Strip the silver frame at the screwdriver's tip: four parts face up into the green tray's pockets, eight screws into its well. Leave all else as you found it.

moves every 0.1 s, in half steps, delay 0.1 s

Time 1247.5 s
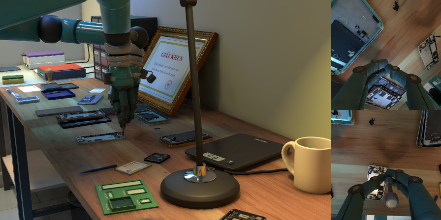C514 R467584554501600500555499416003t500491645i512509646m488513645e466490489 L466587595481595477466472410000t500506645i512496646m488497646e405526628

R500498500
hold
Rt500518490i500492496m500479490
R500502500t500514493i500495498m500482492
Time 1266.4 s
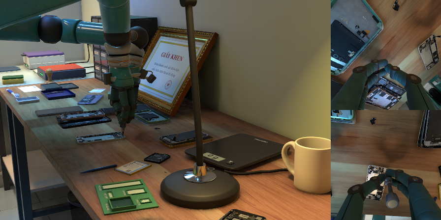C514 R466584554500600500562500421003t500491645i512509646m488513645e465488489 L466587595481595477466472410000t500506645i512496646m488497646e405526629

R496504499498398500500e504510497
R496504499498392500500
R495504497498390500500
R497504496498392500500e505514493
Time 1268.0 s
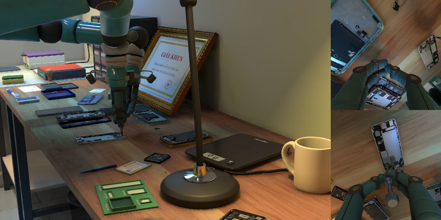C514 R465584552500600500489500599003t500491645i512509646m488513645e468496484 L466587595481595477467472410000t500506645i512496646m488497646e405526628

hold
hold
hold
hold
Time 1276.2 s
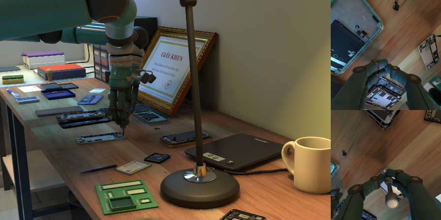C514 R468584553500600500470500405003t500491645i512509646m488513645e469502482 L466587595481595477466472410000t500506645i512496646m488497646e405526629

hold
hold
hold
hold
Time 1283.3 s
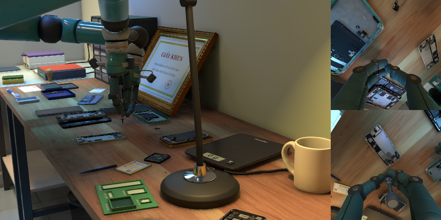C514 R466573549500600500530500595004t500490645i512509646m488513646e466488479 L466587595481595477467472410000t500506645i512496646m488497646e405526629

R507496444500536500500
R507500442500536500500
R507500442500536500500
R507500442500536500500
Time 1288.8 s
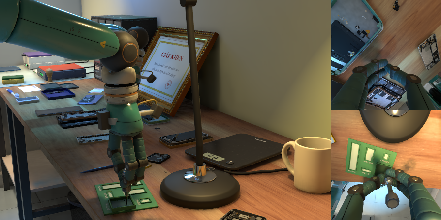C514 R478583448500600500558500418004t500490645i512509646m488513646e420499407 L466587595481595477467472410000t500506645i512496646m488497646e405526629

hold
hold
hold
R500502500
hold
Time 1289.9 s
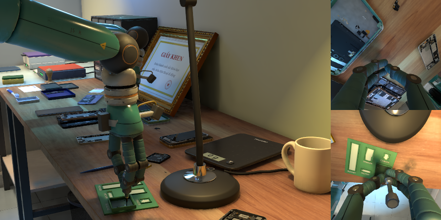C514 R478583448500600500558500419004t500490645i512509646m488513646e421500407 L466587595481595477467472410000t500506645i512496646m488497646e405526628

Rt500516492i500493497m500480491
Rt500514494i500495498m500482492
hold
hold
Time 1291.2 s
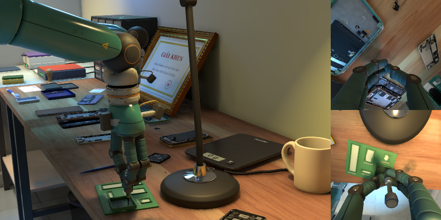C514 R479583449500600500558500418004t500490645i512509646m488513646e421500408 L466587595481595477466472410000t500506645i512496646m488497646e405526628

R500492500
R495486497
R491480493
R484476490
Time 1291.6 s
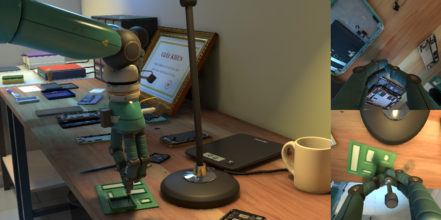C514 R478581448500600500558499418004t500490645i512509646m488513646e419501407 L466587595481595477467472410000t500506645i512496646m488497646e405526628

R480478487500500502500
R475486484
R475496482
R484500488
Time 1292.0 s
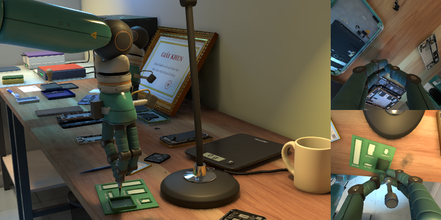C514 R475577446500600500558500418004t500490645i512509646m488513646e415502405 L466587595481595477467472410000t500506645i512496646m488497646e405526628

hold
hold
hold
hold
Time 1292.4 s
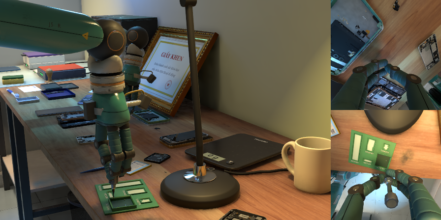C514 R473577445500600500558500418004t500490645i512509646m488513646e412502404 L466587595481595477467472410000t500506645i512496646m488497646e405526628

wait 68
Rt500515492
hold
hold
hold
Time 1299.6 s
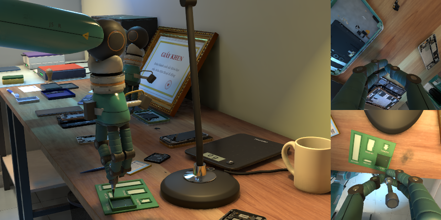C514 R473577445500600500558500418004t500491645i512509646m488513646e412502404 L466587595481595477467472410000t500506645i512496646m488497646e405526628

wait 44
B497500500
B486500500
B470500500
B457500500
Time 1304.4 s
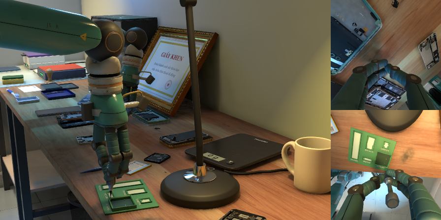C514 R468578442499600499558500418004t500490645i512509646m488513646e407502401 L462588593480595477467471410000t500506645i512496646m488497646e400526626

B451500500
B455500500
B466500500
B484500500
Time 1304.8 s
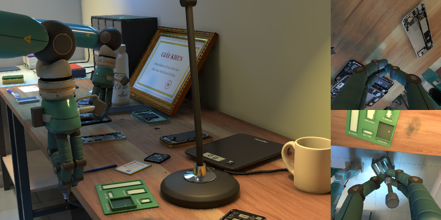C514 R450577433500600500558500418004t500490645i512509646m488513646e390502393 L443587584481596477466472410000t500506645i512496646m488497646e383526618

hold
hold
hold
hold
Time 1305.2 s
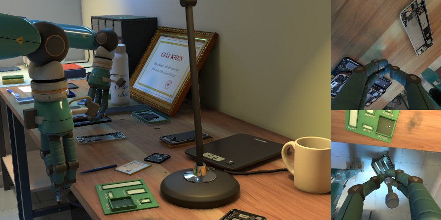C514 R450577434500600500558500418004t500490645i512509646m488513646e390502393 L444588585481595477467472410000t500506645i512496646m488497646e383526617

hold
hold
hold
hold
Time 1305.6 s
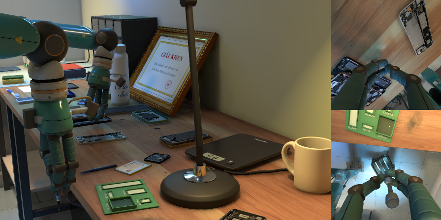C514 R450577433500600500558500418004t500490645i512509646m488513646e390502393 L444587584481595477467472410000t500506645i512496646m488497646e383526617

hold
hold
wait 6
R498486514 L509490507
R500474535 L516480514
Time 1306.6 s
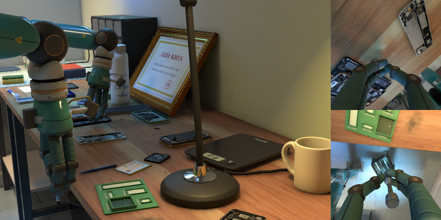C514 R450577434500600500558500418004t500490645i512509646m488513646e390502393 L444587584481595477467472410000t500506645i512496646m488497646e383525617

R499480567 L516478514500500502500
R499492591500502500500 L512486510
R498498602 L507492505
R497500604500502500500
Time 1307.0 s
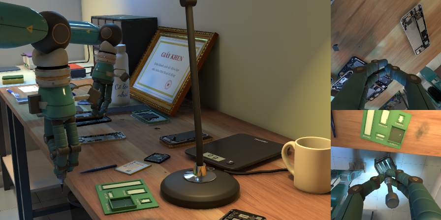C514 R450574446500600500557500418004t500490645i512509646m488513646e397499396 L446584587480595477467471410000t500506645i512496646m488497646e385523614

R497500604500502500500
R497500606 L500500500
R497500604502502500500
R497500604e571470573
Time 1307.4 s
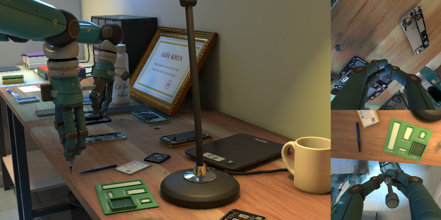C514 R449574471500600499556499417004t500490645i512509646m488513646e417493410 L447583587480595477467471410000t500506645i512496646m488497646e385523614

R497498604500502500500e570472584
R499496604500502500500m500481491e566476591
R497500604t500514493e558480592
R497498604502502500500e550482595
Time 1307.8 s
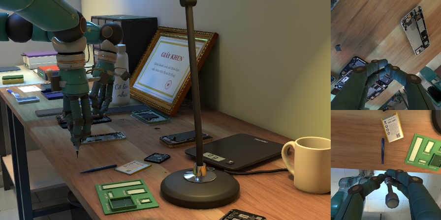C514 R448574493500600499555499417004t500490645i512509646m488513646e432487429 L447583587480595477467471410000t500506645i512496646m488497646e385523614

R497500604e544488596
R497500604502502500500e536488595
R497500604
R497498604500502500500
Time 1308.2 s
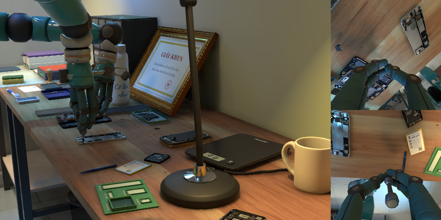C514 R447574515499600499554500416004t500490645i512509646m488513645e440485450 L447583587480595477467471410000t500506645i512496646m488497646e385523614

R497498604
R496500602502502500500
R496500596
R496502586502502498500e499504581
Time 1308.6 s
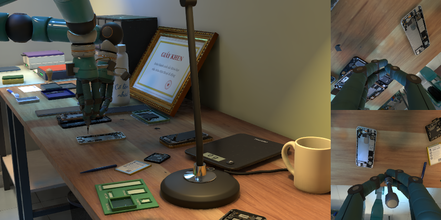C514 R446574538499600500553500415004t500490645i512509646m488513645e443487471 L447583587480595477467471410000t500506645i512496646m488497646e385523614

R499514565
R499528541
R501536518
R501532504
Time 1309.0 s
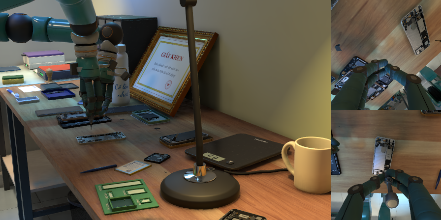C514 R446578550500600500552500415004t500490645i512509646m488513645e443490482 L447583587480595477467471410000t500506645i512496646m488497646e385523614

R500520500
hold
hold
hold
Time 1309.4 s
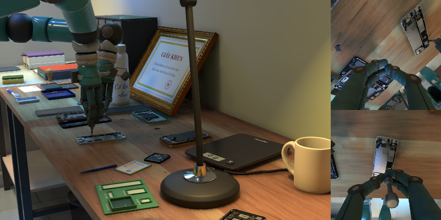C514 R446582550500600500552500415004t500490645i512509646m488513645e443491482 L447583587480595477467471410000t500506645i512496646m488497646e385523614

hold
hold
R504498499
hold
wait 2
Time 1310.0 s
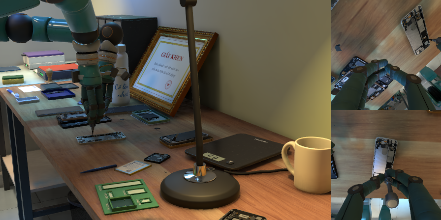C514 R446581550500600500552500415004t500490645i512509646m488513645e443491482 L447583587480595477467471410000t500506645i512496646m488497646e385523614

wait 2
Re505514495
R498502498e512534488
Re515550483
R500502498498500502500e514556484 L500502500e500504500
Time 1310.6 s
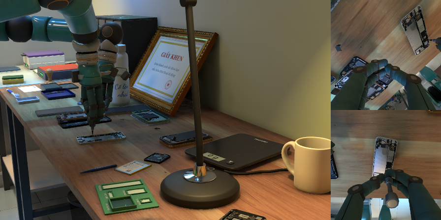C514 R446582550500600500552500415004t500490645i512509646m488513645e445496480 L447584587480595477467471410000t500506645i512496646m488497646e385524614

R500496502e515566479 Le500496498
Rt500515493e511566482
Rm500482492e506554489
Re505554491
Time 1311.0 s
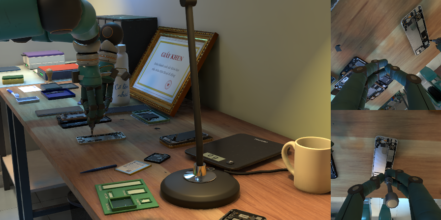C514 R446582550499600500552500415004t500490645i512509646m488513645e447506477 L447583587480595477467471410000t500506645i512496646m488497646e385523614

R500500500t500514493e503542491
R500502498e501522494
hold
hold
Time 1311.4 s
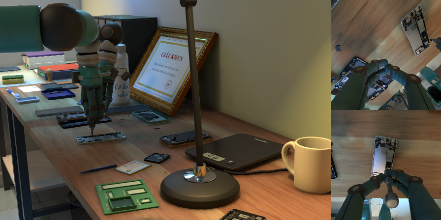C514 R446581550500600500552500415004t500490645i512509646m488513645e447515476 L447583587480595477467471410000t500506645i512496646m488497646e385523614

hold
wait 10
R498498502
R497496505
hold
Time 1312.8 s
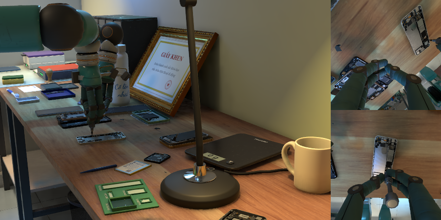C514 R446581550500600500552500415004t500490645i512509646m488513645e447515476 L447583587480595477467471410000t500506645i512496646m488497646e385523614

hold
R500498500
hold
hold
